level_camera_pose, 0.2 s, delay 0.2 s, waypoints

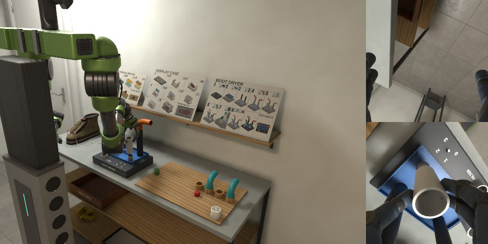R -310 699 1522, -7 100 -3, -95 -8 -30, 32, tips 0 -23 144, 12 25 146, -12 26 146. L -809 773 1515, -21 90 38, -35 29 -89, 126, tips 0 75 145, 12 -74 147, -12 -74 147. Base. Camera 1700, 1 35 94, 100 -4 0
R423675631493600497405492470032t500500500i500500500m500500500 L298693629479590538465529411126t500500500i500500500m500500500 B500500500

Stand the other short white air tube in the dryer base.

R423679630493600498405493470018t500534483i500466485m500465484 L298693629479590539464530412126
